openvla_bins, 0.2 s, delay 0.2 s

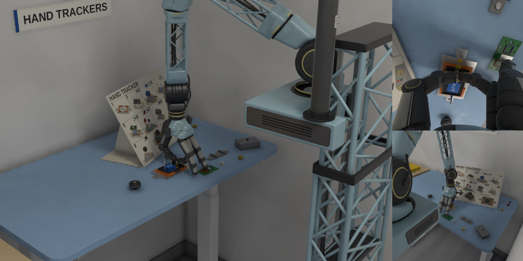R -70 117 2149, 1 93 36, 84 19 -50, 4, tips 0 -16 157, 30 104 173, 0 11 161, -30 95 176. Base. Camera 1791, 0 -93 -38

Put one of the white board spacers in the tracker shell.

128 127 128 128 128 128 4 128 124 129 128 126 130 128 134 131 128 128 128 128 128 128
